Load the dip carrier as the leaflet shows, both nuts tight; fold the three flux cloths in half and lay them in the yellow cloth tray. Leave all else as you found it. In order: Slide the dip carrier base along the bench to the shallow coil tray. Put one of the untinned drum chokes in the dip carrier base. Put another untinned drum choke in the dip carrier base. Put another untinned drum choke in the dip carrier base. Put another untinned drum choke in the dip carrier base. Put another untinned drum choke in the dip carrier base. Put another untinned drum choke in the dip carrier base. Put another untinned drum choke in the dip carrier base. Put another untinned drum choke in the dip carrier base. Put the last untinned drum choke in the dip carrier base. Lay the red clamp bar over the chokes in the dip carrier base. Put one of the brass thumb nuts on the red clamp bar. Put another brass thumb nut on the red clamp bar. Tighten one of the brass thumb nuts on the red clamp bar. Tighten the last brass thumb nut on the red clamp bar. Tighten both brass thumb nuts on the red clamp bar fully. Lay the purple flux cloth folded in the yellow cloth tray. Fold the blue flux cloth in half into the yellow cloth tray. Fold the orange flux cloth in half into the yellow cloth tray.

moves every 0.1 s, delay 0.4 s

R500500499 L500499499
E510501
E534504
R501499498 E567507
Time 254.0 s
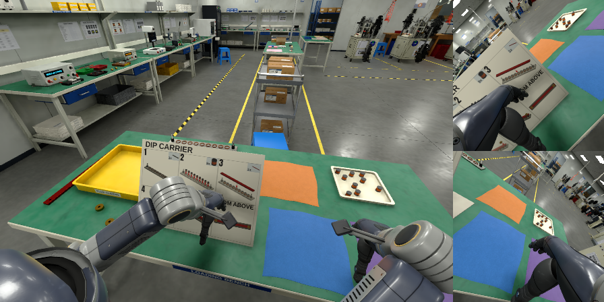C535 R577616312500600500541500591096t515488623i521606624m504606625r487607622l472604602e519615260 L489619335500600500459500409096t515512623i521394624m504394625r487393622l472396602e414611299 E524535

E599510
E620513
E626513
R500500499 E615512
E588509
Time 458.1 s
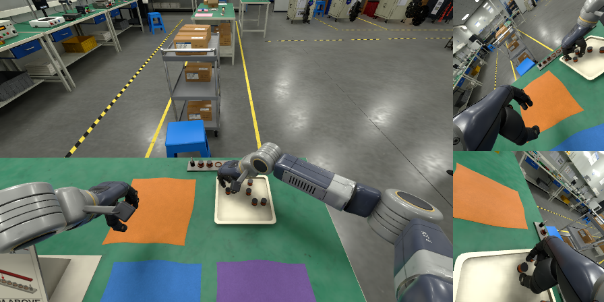C543 R501642357500600500421500562015t515526624i515568626m507544574r490540566l479539560e587590300 L438607311500600500501500400042t515482625i523425625m506425625r490460566l479461560e371551242 E500543

hold
hold
hold
Rt500504500i500495500
Rt500505500i500494500
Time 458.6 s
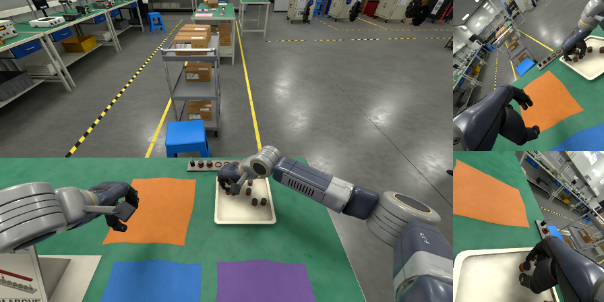C543 R501644357500600500421500562015t515526624i515568626m507544574r490540566l479539560e587591299 L438607311500600500501500400042t515482625i523425625m506425625r490460566l479461560e371551242 E500543

R501500499t500505500i500494500
Rt500504500i500493500
Rt500502500i500498500
Rt501504499i501494498l500500499
Rt501507498i501492497m500500497r500500497l501500497
hold
Rt501509498i502491498m500500497r500500497l501501497
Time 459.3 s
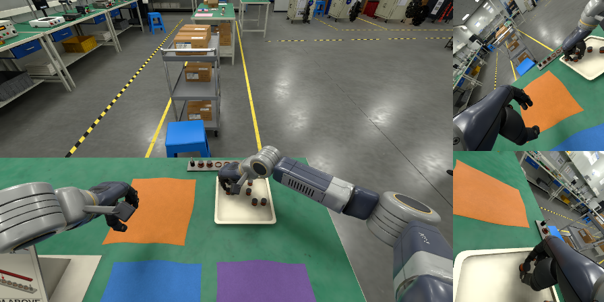C543 R501644357500600500421500562008t515530625i515562626m507544574r490540566l479539560e587591299 L438607311500600500501500400042t515482625i523425625m506425625r490460566l479461560e371551242 E500543

Rm500500497r500500497l501501497
Rt501509498m500500497r500500497
Ri501491497m500500497r500500497l500500498
R500499499t501510497m500500497r500500497l500500498
R501495499m500500497l500500498
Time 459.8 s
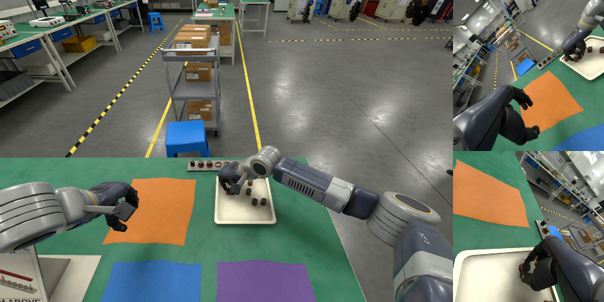C543 R501644357500600500421500562007t515531624i516561626m507544571r490540563l479539556e587591299 L438607311500600500501500400042t515482625i523425625m506425625r490460566l479461560e371551242 E500543

R501489500i501491497m500500497r500501498l500501498
R500484501
R499481503t501509498m500500497r500501499
R496484513500501500500e492488511
R493489524m500501498r499501499l500501499e485488514
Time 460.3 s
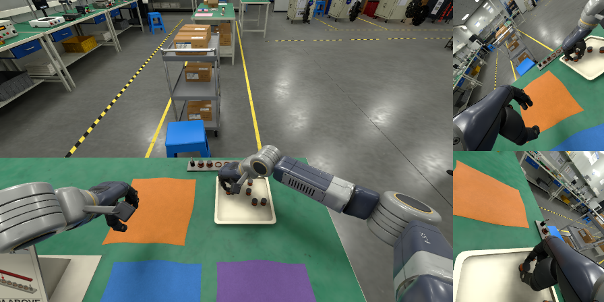C543 R501643357500600500421500562006t515531624i516561626m507544566r490540558l479540553e587591299 L438607311500600500501500400042t515482625i523425625m506425625r490460566l479461560e371551242 E500543

R492494530500504500500e479491515
R491497531500507500500e478493513
R491499530500509501500r500501499e477494512
R491499530501509501500
R491499530501509500500
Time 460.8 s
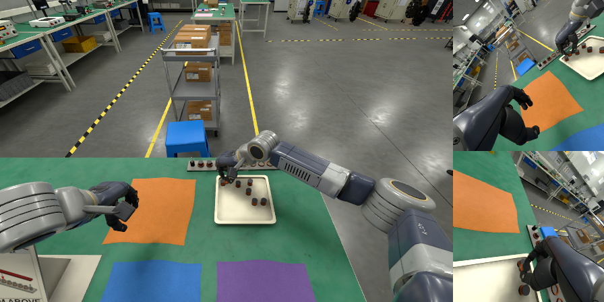C543 R499635365500600500422500563007t515531624i516561626m507545563r490541557l478541551e584586304 L438607311500600500501500400042t515482625i523425625m506425625r490460566l479461560e371551242 E500543

R492500529500508500500
R493504525501505500500
R495508519501502500500
R497508512501501500500
R498506508
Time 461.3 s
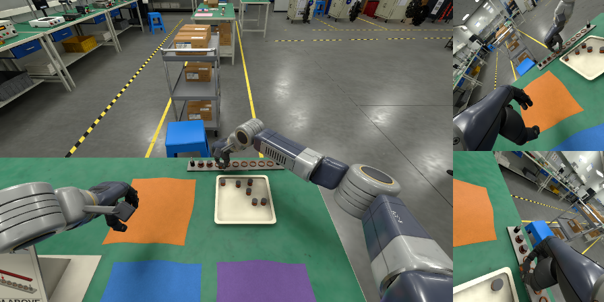C543 R493635383500600499434501575007t515531624i515561626m507545562r490542556l478542551e570582311 L438607311500600500501500400042t515482625i523425625m506425625r490460566l479461560e371551242 E500543

R499502504
hold
hold
hold
R501500499
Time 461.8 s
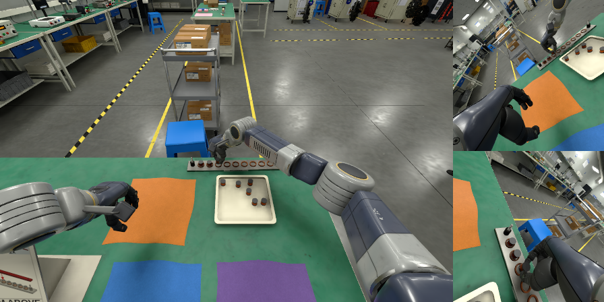C543 R491639391500600500436500577007t515531624i515561626m507545562r490542556l478542551e559582313 L438607311500600500501500400042t515482625i523425625m506425625r490460566l479461560e371551242 E500543

R501501499
R501501499
R501502499
R501503498
R501503498
R501503499
R501504499
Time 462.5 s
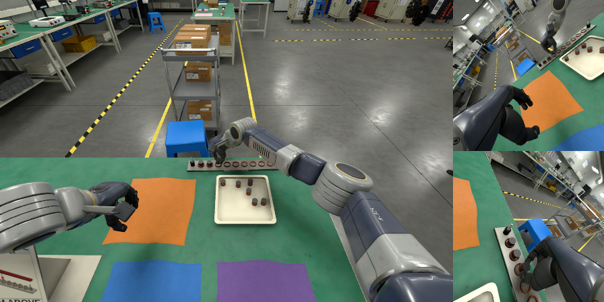C543 R491639391500600500436500577007t515531624i515561626m507545562r490542556l478542551e559582313 L438607311500600500501500400042t515482625i523425625m506425625r490460566l479461560e371551242 E500543

R501503499
R501502499
R501503499
hold
hold
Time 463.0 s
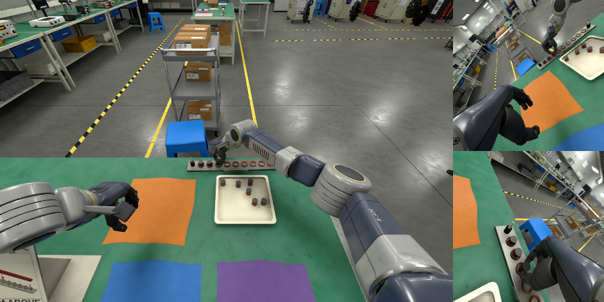C543 R491642391500600500436500577007t515531624i516560626m507545562r490542556l478542551e558583312 L438607311500600500501500400042t515482625i523425625m506425625r490460566l479461560e371551242 E500543

R501501499
hold
hold
Rt500505499i501496499
Rt500499500i500499500
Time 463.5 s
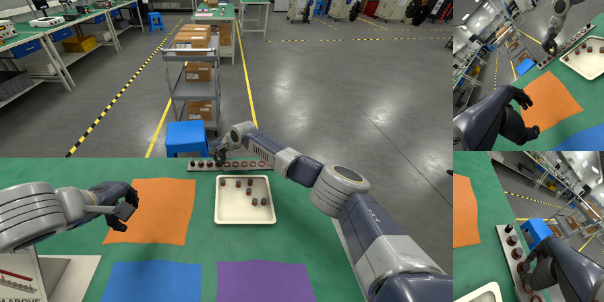C543 R491643392500600500436500577007t515530625i516560625m507545562r490542556l478542551e558584312 L438607311500600500501500400042t515482625i523425625m506425625r490460566l479461560e371551242 E500543

Rt500498500i500501500
Rt500497500i499503500
Rt500496500i499504500
Rt500495500i499506500m500500502r500499502l500499501
Ri500506500m500497504r500497503l501497503
Rt500500499i500503500m500500505r500499506l500498505
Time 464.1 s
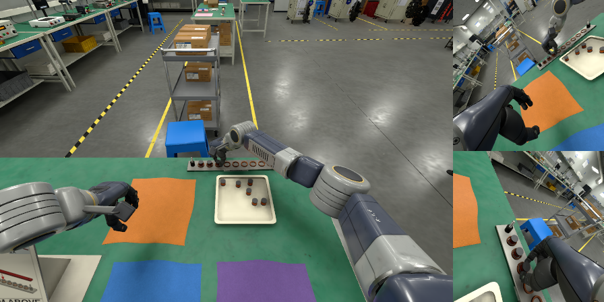C543 R491643392500600500436500577009t515529625i516561626m507545562r490542556l478542551e558584312 L438607311500600500501500400042t515482625i523425625m506425625r490460566l479461560e371551242 E500543

Rt500502500m500498505r500499504
Rm499500506r500500503l500500502
Rm499500502r500500502l501500502
Rm500500502r500500502
R501496499m500500502r500500502
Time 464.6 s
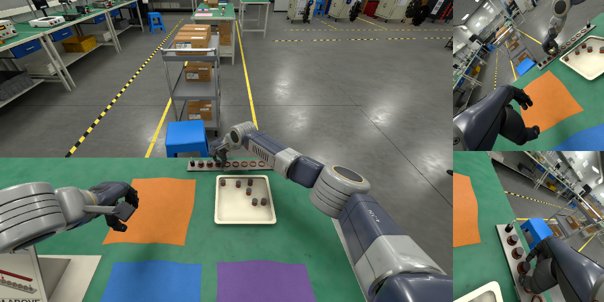C543 R491643391500600500436500577017t515524624i515568626m507543566r490540560l479539554e558584312 L438607311500600500501500400042t515482625i523425625m506425625r490460566l479461560e371551242 E500543

R501491499r500500502l500500502
R502487497m500500502r500500502e505492502
R502484493m500500502l500500502
R503484489500503500500m500501502r500500501
R504489486500508500500
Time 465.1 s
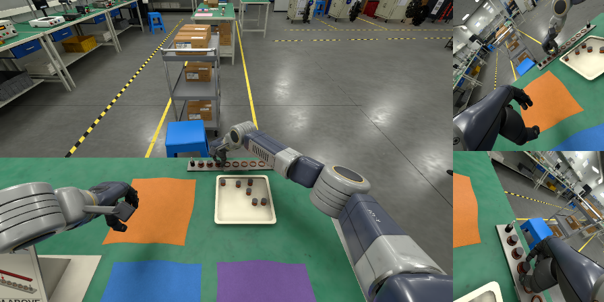C543 R491643391500600500436500577015t515526625i515568626m506543571r490540564l479539557e558584312 L438607311500600500501500400042t515482625i523425625m506425625r490460566l479461560e371551242 E500543

R504495486500512500500
R503498487499515500500
R503500489499517500500
R503500490500518500500
R503501489500518500500e500497501
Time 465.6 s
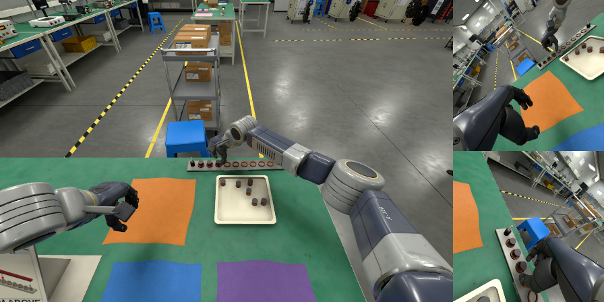C543 R492636388500600500441500581015t515526625i515568626m506543574r490540566l478539559e564580312 L438607311500600500501500400042t515482625i523425625m506425625r490460566l479461560e371551242 E500543

R503500489500517500500e498496502
R503500489500517500500
R503500489500517500500
R503500490500518500500
R503500490500518500500
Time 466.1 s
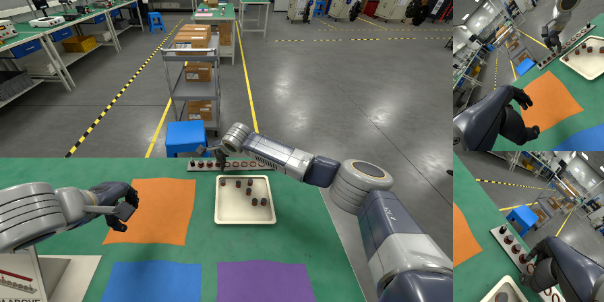C543 R493636382500600500469500595015t515526625i515568626m506543574r490540566l479539560e567580312 L438607311500600500501500400042t515482625i523425625m506425625r490460566l479461560e371551242 E500543

R502500489499517500500
R503500489499517500500e490499502
R503500490500517500500e489498502
R503500490500517500500
R503502489500515500500
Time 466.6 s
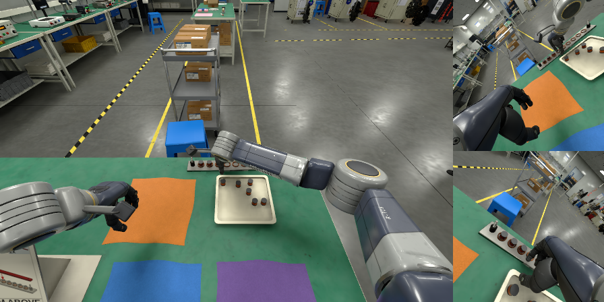C543 R495636377500600501502499600015t515526625i515568626m506544574r490540566l479539560e565580313 L438606311500600500501500400042t515482625i523425625m506425625r490460566l479461560e371551242 E500543

R503503488500510499500
R504504488500506499500
R503505489
R502505492
R502502496
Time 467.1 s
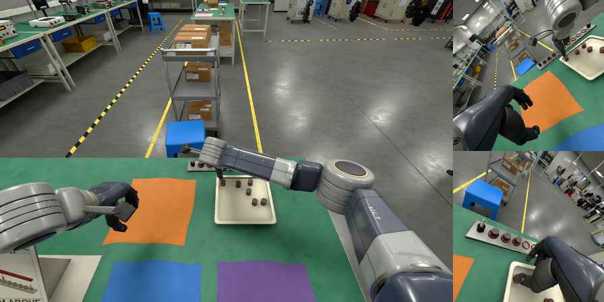C543 R496637371499600500533500594015t515526625i515568626m506544574r490540566l479539560e560581313 L438607311500600500501500400042t515482625i523425625m506425625r490460566l479461560e371551242 E500543

hold
hold
hold
hold
R500502499500500501500
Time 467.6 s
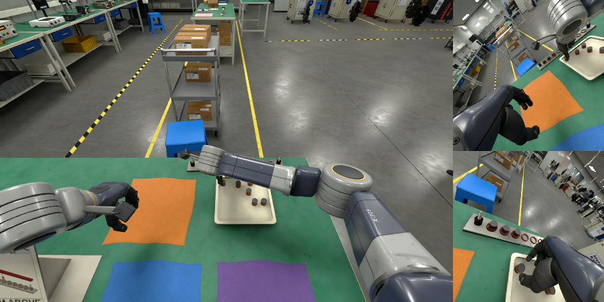C543 R497639367500600500538500593015t515526625i515568626m506544574r490540566l479539560e560583312 L438607311500600500500500400042t515482625i523425625m506425625r490460566l479461560e371551242 E500543

R500505499
R500506500
R499505500
R500505499
R501505498
R501506499
R501505500
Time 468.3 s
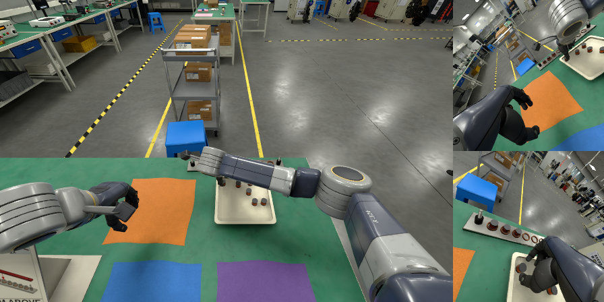C543 R496641367500600500538500593015t515526625i515568626m506544574r490540566l479539560e560584312 L438607311500600500501500400042t515482625i523425625m506425625r490460566l479461560e371551242 E500543

R501503499
Re500498501
hold
hold
R501498499t500505500i500495500
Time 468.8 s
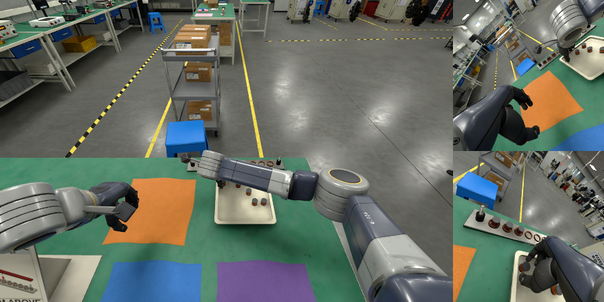C543 R496644367500600500538500592015t515526625i515568626m506544574r490540566l479539560e559586312 L438607311500600500501500400042t515482625i523425625m506425625r490460566l479461560e371551242 E500543

Rt500506500i500494500
Rt500506500i500494500
Rt500505500i501494500
Rt500502499i500497499
Rt500506498i501493498m500500499r500500499l500500499
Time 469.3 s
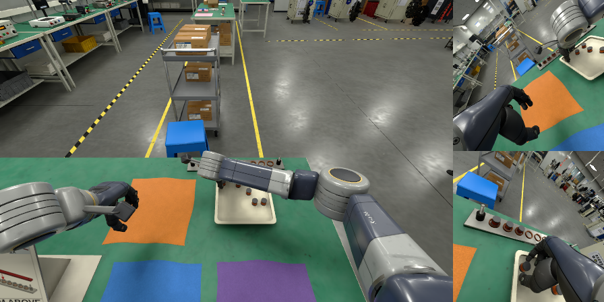C543 R496644367500600500538500593014t515527625i515567626m506544574r490540566l479539560e559585312 L438607311500600500501500400042t515482625i523425625m506425625r490460566l479461560e371551242 E500543

Rt501509497i502490497m500500497r500500497l501500497
Ri501491497
Rt501510497m500500497r500500497l501501497
Rm500500497r500500497l501501497
Rm500500497r500500497
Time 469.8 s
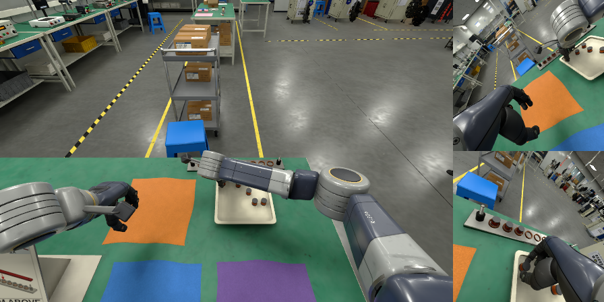C543 R496644367500600500538500593007t515531625i515562626m506544574r490540566l478539559e559585312 L438607311500600500501500400042t515482625i523425625m506425625r490460566l479461560e371551242 E500543

hold
R500498499t501508498m500500497r500500497l500500498
R500494499
R501490500
R502485500m500500497r500501498l500501498
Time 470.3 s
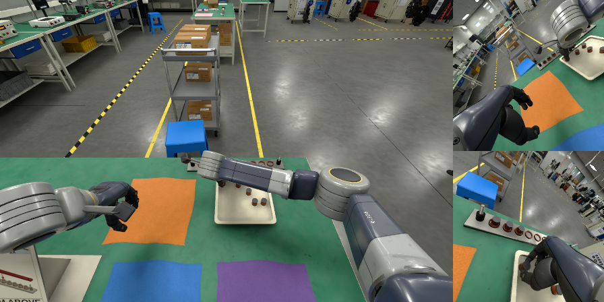C543 R496644367500600500538500593005t515532624i515562625m507544569r490540561l479540555e559585312 L438607311500600500501500400042t515482625i523425625m506425625r490460566l479461560e371551242 E500543

R502481502499500500500
R502483510499498500500
R503489518500495500500t500509498m500501498r499501499l500501499e500490503
R504494517501490500500e506492502
R504497513501485500500
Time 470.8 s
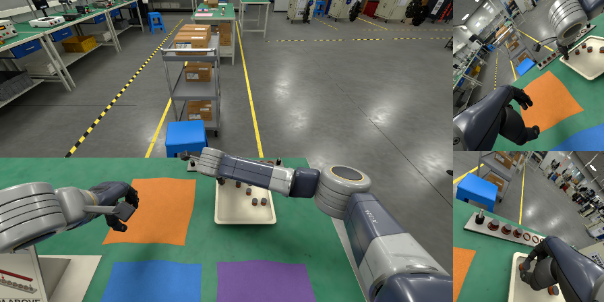C543 R496640367500600500538500593006t515532624i515562625m507544566r491540558l479540552e560583312 L438607311500600500501500400042t515482625i523425625m506425625r490460566l479461560e371551242 E500543

R503499510500483500500r500502500
R503499510500483501500 L501499499
R502499510500483501500
R502500510500483500500
R502500510501483500500e509498498
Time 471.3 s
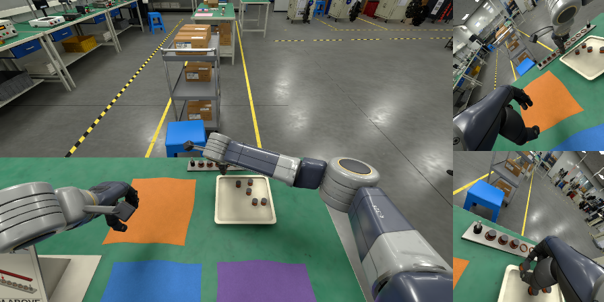C543 R498635375500600500524500597006t515532624i515562625m507545563r490541556l478542551e562579313 L438606311500600500501500400042t515482625i523425625m506425625r490460566l479461560e372551242 E500543

R503499510501483501500e509496499
R503499509500482501500e507499499
R503499510500482500500
R503499510500483500500
R503499510500484500500
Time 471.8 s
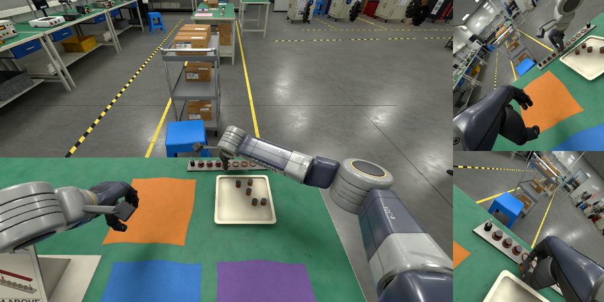C543 R498635381500600499491501600006t515532624i515562625m507545563r490543556l478542551e568579312 L438607311500600500501500400042t515482625i523425625m506425625r490460566l479461560e371551242 E500543

R503503510501488500500
R502506510501493501500
R502508509
R502507507
R501504503
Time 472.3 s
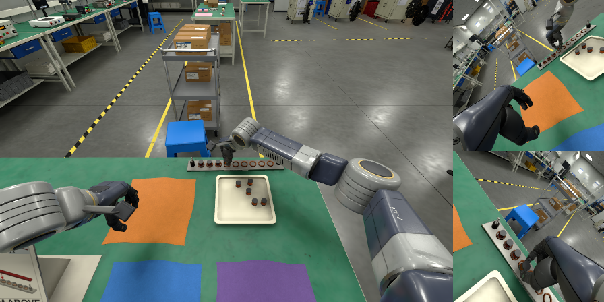C543 R500635387501600499460501591006t515532624i515562625m507545563r490543556l478542551e570579312 L438606311500600500501500400042t515482625i523425625m506425625r490460566l479461560e371551242 E500543

hold
hold
hold
hold
R501500499
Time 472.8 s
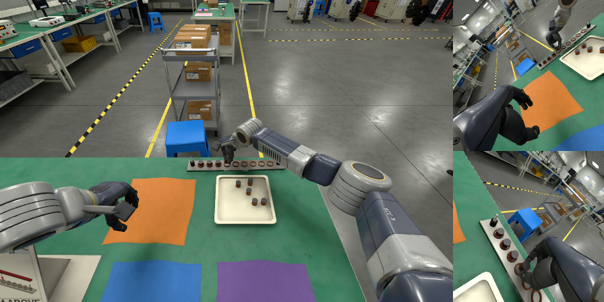C543 R500639391500600499454501589006t515532624i515562625m507545563r490543556l478542551e567581312 L438606311500600500501500400042t515482625i523425625m506425625r490460566l479461560e371551242 E500543

R501501499
R501502499
R501503499
R501503499
R501503499
R501504499
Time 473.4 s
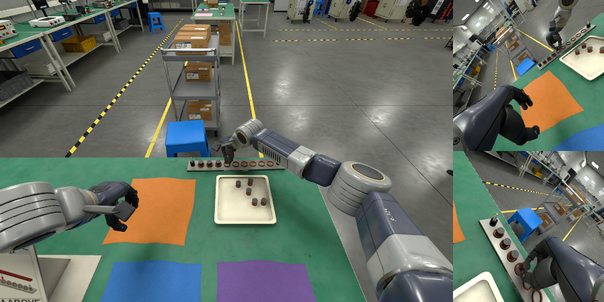C543 R500639391500600500454500589006t515532624i515562625m507545563r490543556l478542551e567581312 L438606311500600500501500400042t515482625i523425625m506425625r490460566l479461560e371551242 E500543

R501503498
R501502498
R501502499
hold
R500500499
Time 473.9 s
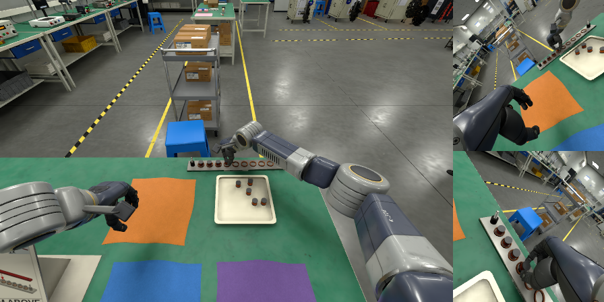C543 R500642391500600500454500589006t515532624i515562625m507545563r490543556l478542551e566582311 L438606311500600500501500400042t515482625i523425625m506425625r490460566l479461560e371551242 E500543

hold
hold
Rt501507498i501493498
Rt500502499i500498499
Rt500499500i500501500
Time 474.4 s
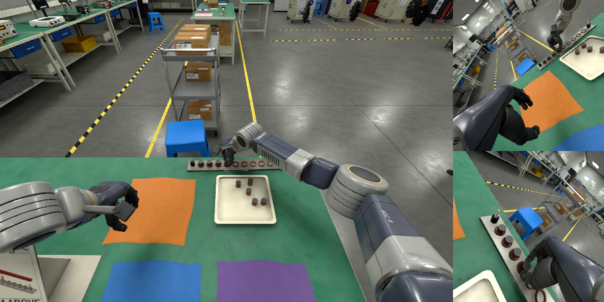C543 R500643391500600500454500589006t515532624i515562625m507545563r490543556l478542551e566583311 L438606311500600500501500400042t515482625i523425625m506425625r490460566l479461560e371551242 E500543

Rt500498500i500502500
Rt500497500i500503500
Rt500496500i500504500
Rt500496500m500498503r500498503l500498504
Rm500498507r500499503l500499503
Ri500501500m500499509r500498507l501498506
Rm500500506r500499505l500499503
Rm500499503r500500504
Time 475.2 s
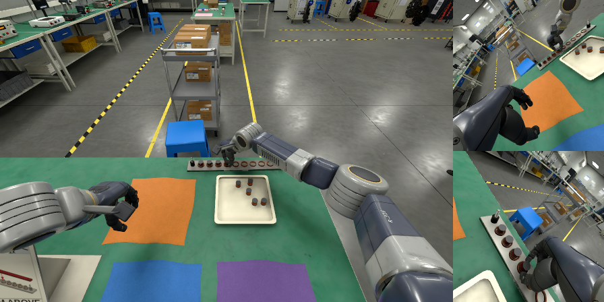C543 R500643391500600500454500589013t515528624i515566625m507545563r490543556l478542551e566583311 L438606311500600500501500400042t515482625i523425625m506425625r490460566l479461560e371551242 E500543

Rm499500502r500500502l500500502
R501498499m499500502r500500502
R501495499
R501490499m500501501r500499501l500500502
R502486496m500501501e505491502
R504484491500499500500l501500501
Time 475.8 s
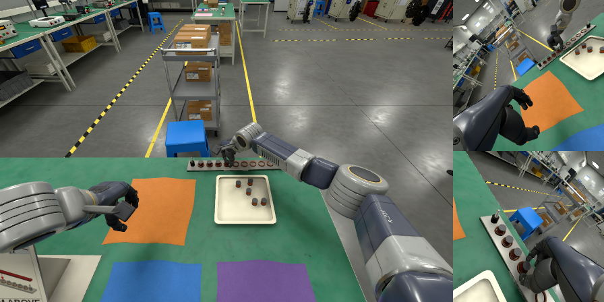C543 R500643391500600500454500589014t515526624i515568625m507542572r490541564l478539557e566583311 L438606311500600500501500400042t515482625i523425625m506425625r490460566l479461560e371551242 E500543

R507486483500498500500
R510491476500496500500
R512497471500494500500
R512500470500492500500
R512501470500491500500e525504487
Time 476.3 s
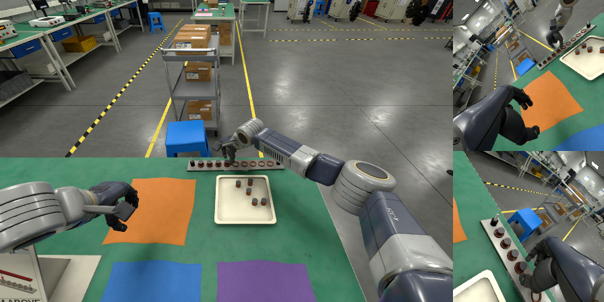C543 R501637390500600500454500589015t515526624i515568625m506543574r490540566l478539559e569580311 L438606311500600500501500400042t515482625i523425625m506425625r490460566l479461560e371551242 E500543

R512502471500492500500e523503487
R510504474500494500500e518505488
R508505479
R506505486
R504505490499499500500
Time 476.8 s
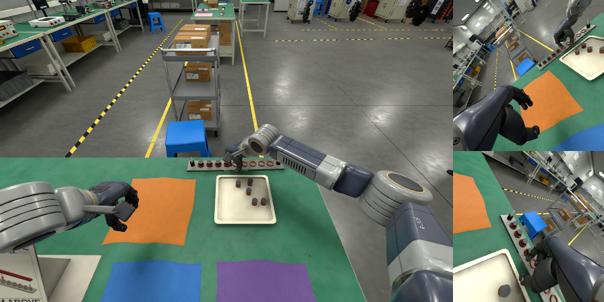C543 R506635375500600500443500582015t515526624i515568625m506544574r490540566l479539559e584582305 L438607311500600500501500400042t515482625i523425625m506425625r490460566l479461560e371551242 E500543

R502503494
R501500498500500500500
hold
hold
hold
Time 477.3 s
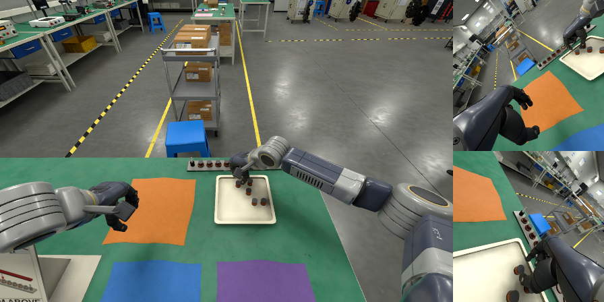C543 R510638365500600500439500579015t515526624i515568625m506544574r490540566l479539559e591585300 L438607311500600500500500400042t515482625i523425625m506425625r490460566l479461560e371551242 E500543

hold
hold
R501500500
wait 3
R500502499
R501505499
R501506499
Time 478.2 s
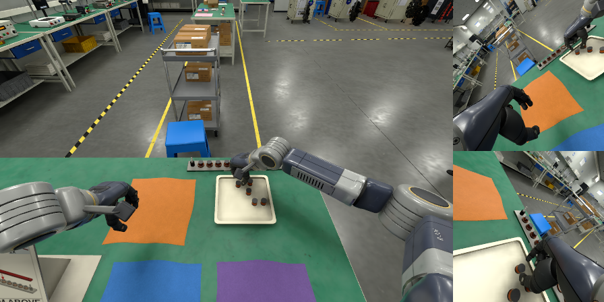C543 R510639365500600500439500579015t515526624i515568625m506544574r490540566l479539559e591585300 L438607311500600500501500400042t515482625i523425625m506425625r490460566l479461560e371551242 E500543

R501505499
R500505499
R500505499
R500506499
R501505499
R501503499
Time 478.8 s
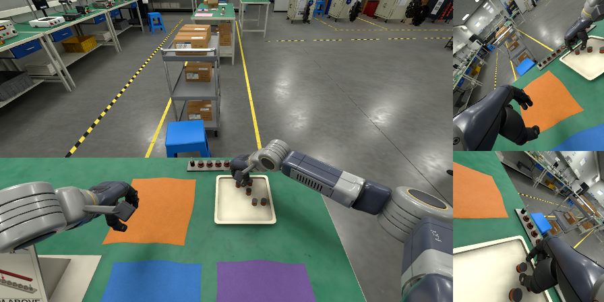C543 R511641365500600500439500579015t515526624i515568625m506544574r490540566l479539559e591587299 L438607311500600500501500400042t515482625i523425625m506425625r490460566l479461560e371551242 E500543

R501501499500501500500
hold
hold
R500499499t501504500i500496500
Rt500505500i500495500
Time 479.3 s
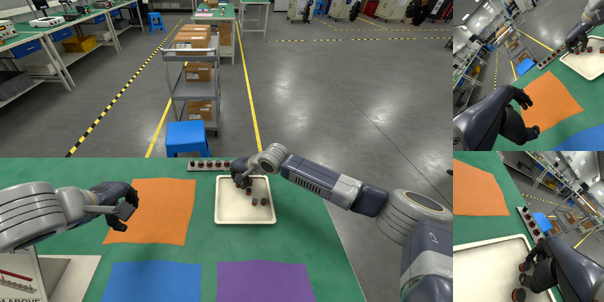C543 R511644365500600500438500579015t515526624i515568625m506544574r490540566l479539559e590588299 L438607311500600500501500400042t515482625i523425625m506425625r490460566l479461560e371551242 E500543

R500498499500499500500t500505500i500495500
Rt500504500i500495500
Rt500504500i500494500
Rt500502499i500497499
Rt501506498i501494498m500500498r500501499l500500499
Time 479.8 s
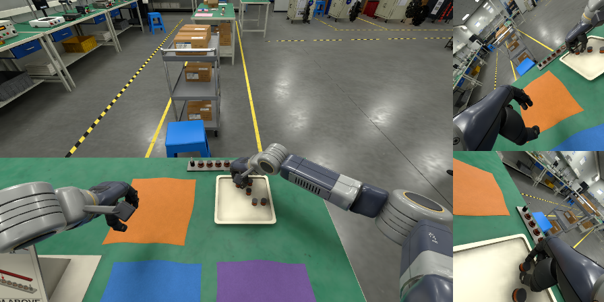C543 R510644365500600500439500579009t515530624i516564626m506544574r490540566l479539559e590588299 L438607311500600500501500400042t515482625i523425625m506425625r490460566l479461560e371551242 E500543

R501500499t501508497i501493497m500500497r500500497l500500497
Rt501509498i501492498
Rm500500497r500500497
Rm500500497r500500497l501500498
Rt500509498m500500497l501501498
